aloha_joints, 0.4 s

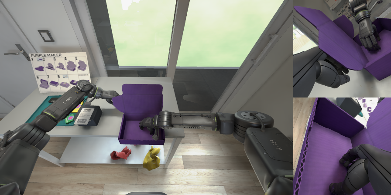R joints 66 32 -100 102 45 -39 30, 456 1 815, 1 0 -100, 55 84 0, 48, tips 13 9 104, 18 69 105, 4 69 105, -11 70 102, -23 72 92. L joints 53 39 -52 67 -66 69 104, 572 172 916, 4 -33 -94, -12 94 -33, 3, tips 13 -32 104, 18 -47 106, 4 -47 105, -11 -48 103, -23 -50 92. Torso joints 743. Base. Head 0 45. Camera 132 -1 1416, 71 0 -71, 0 -100 0
[0.924, 0.689, -0.905, 1.165, -1.153, 1.211, 1.817, 0.03, 0.013, -0.032, 0.104, 0.018, -0.047, 0.106, 0.004, -0.047, 0.105, -0.011, -0.048, 0.103, -0.023, -0.050, 0.092, 1.152, 0.556, -1.744, 1.785, 0.791, -0.686, 0.530, 0.59, 0.013, 0.009, 0.104, 0.018, 0.069, 0.105, 0.004, 0.069, 0.105, -0.011, 0.070, 0.102, -0.023, 0.072, 0.092, 0.743, 0.000, 0.000, 0.000, -0.001, 0.785]

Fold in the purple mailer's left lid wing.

[0.732, 0.891, -0.866, 1.557, -1.142, 0.974, 1.969, 0.03, 0.013, -0.031, 0.105, 0.018, -0.047, 0.106, 0.004, -0.047, 0.106, -0.011, -0.048, 0.102, -0.023, -0.050, 0.092, 1.146, 0.542, -1.757, 1.759, 0.800, -0.687, 0.519, 0.64, 0.012, 0.009, 0.105, 0.019, 0.073, 0.106, 0.003, 0.073, 0.106, -0.011, 0.070, 0.102, -0.023, 0.072, 0.092, 0.742, 0.000, 0.000, 0.000, -0.001, 0.784]
